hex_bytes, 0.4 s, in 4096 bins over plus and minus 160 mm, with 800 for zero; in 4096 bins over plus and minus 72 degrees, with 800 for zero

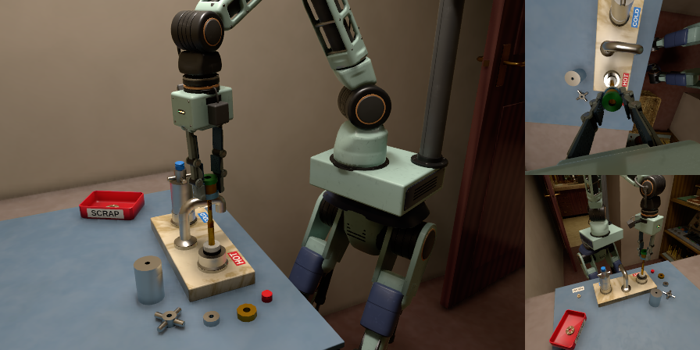R -104 356 806, 1 100 0, 68 -1 74, 33. Base. Camera 581, 0 39 92, 100 0 0

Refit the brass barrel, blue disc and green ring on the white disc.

800800891800800800FFF800800800
